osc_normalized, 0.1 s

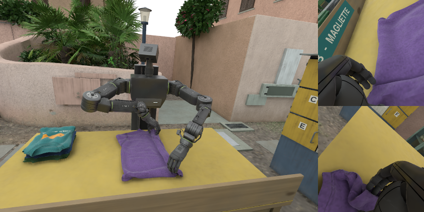R 292 28 812, 0 1 -100, 26 97 1, 36, tips 13 15 104, 18 64 105, 4 63 105, -10 64 102, -23 65 92. L 646 67 817, 1 -2 -100, -53 84 -2, 35, tips 13 -15 104, 17 -63 106, 4 -63 105, -11 -64 102, -23 -65 92. Base. Camera 1220 -166 1329, -92 22 -32, 21 98 7

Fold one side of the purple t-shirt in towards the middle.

[0.000, 0.000, 0.000, 0.000, 0.000, 0.000, 0.12, 0.000, 0.000, 0.000, 0.000, 0.000, 0.000, 0.000, 0.000, 0.000, 0.000, 0.000, 0.000, 0.000, 0.000, 0.000, -0.001, 0.003, 0.001, 0.000, 0.001, 0.043, 0.14, 0.000, 0.000, 0.000, 0.000, 0.000, 0.000, 0.000, 0.000, 0.000, 0.000, 0.000, 0.000, 0.000, 0.000, 0.000, 0.000, 0.000, 0.000]
